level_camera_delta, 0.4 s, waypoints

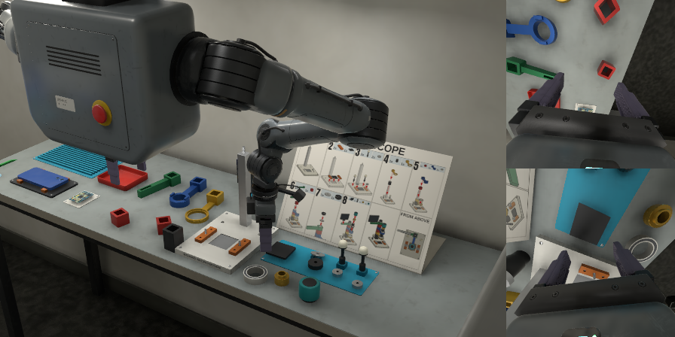R 14 866 1358, -1 100 0, 2 0 -100, 80. L -369 775 1565, 0 100 0, -57 0 -82, 94. Base. Camera 914, -1 44 90, 100 2 0

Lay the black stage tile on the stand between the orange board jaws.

R535506497500558500500 L500499500 B500500500
